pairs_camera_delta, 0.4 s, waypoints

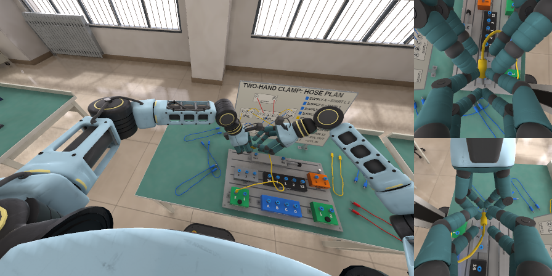R 205 23 546, -70 36 61, 9 -81 59, 13, tips 19 -15 131, 19 15 131, -19 15 131, -19 -15 131. L 165 42 579, 50 55 67, -10 80 -59, 5, tips 19 10 130, 19 -12 130, -19 -6 130, -19 4 130. Base. Camera 765, 0 -59 -81

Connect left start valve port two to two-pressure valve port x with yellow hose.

R: position x=-4 y=+3 z=+5 rotation rx=+0.1 ry=+0.0 rz=+0.1 grip=-2 thumb thumb_x=+0 thumb_y=+3 thumb_z=+0 index index_x=+0 index_y=-3 index_z=+0 middle middle_x=+0 middle_y=-2 middle_z=+0 ring ring_x=+0 ring_y=+3 ring_z=+0 | L: position x=+0 y=+0 z=+0 grip=-5 thumb thumb_x=+0 thumb_y=-16 thumb_z=-7 index index_x=-2 index_y=+27 index_z=-15 middle middle_x=+0 middle_y=+26 middle_z=-16 ring ring_x=+0 ring_y=-25 ring_z=-17 | base forward=+0 left=+0 turn_left=+0.0
